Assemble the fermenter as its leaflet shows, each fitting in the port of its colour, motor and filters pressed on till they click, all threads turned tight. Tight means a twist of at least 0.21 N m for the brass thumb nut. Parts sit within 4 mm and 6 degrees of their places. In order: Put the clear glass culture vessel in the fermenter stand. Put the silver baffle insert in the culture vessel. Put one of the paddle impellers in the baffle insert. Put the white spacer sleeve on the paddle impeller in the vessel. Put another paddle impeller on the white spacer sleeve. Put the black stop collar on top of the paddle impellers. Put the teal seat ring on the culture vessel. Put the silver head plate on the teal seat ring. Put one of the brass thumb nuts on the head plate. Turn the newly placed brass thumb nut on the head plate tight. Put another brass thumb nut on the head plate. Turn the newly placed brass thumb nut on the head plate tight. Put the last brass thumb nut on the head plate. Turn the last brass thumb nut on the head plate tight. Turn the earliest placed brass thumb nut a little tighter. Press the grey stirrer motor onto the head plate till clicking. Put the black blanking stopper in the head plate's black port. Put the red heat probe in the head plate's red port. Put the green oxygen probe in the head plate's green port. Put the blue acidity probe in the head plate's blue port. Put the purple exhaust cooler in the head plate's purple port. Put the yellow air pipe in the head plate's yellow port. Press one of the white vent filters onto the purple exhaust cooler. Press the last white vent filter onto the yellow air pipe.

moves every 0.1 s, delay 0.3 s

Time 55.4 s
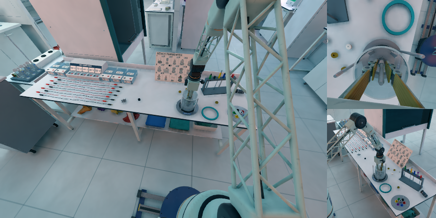C551 R556693433500600501486501401031e556509369

R500448500
R500445500
R500448501
R498453501499500500503
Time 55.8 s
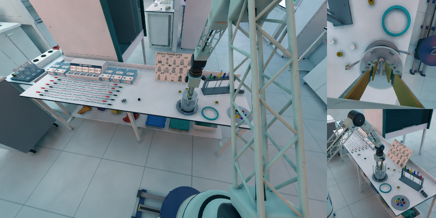C551 R556682432500600502486502401031e556501363

R487465502498500500503
R474476503498500500505
R458489505
R448497506499500500503
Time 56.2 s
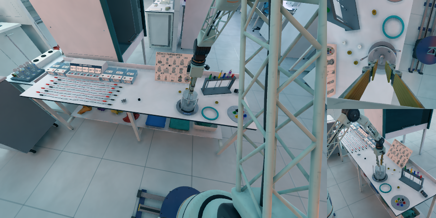C551 R555660433500600503486502401031e556488352

R442504507
R442508507500500500503
R443509507
R444511507500500501500
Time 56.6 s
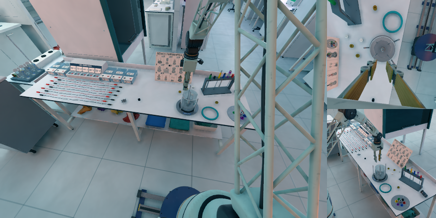C551 R540654434500600501486501401039e547486350

R444512508
R444513506500500502505
R444514506
R444514507501500501503
